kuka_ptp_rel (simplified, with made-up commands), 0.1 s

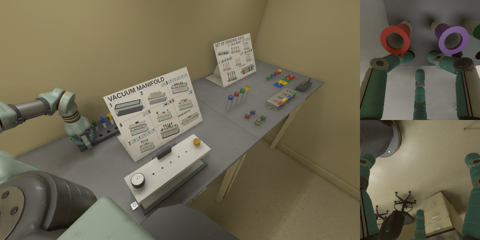R joints 162 67 -127 102 -123 153 -130, 333 -429 442, 0 0 -100, 14 -99 0, 142, tips 0 -84 145, 73 42 146, -72 42 146. L joints 105 103 -123 87 -117 83 -24, 235 676 33, 1 0 -100, 97 25 1, 29, tips 0 23 147, 19 -11 147, -20 -11 146. Torso joints 420. Base. Head 35 42. Camera 91 49 611, 60 43 -68, 58 -82 0

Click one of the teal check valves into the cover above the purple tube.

L: PTP_REL {A1 -0.21, A2 0.39, A3 0.29, A4 0.41, A5 -0.23, A6 0.11, A7 0.02}
L: GRIP(30.6)
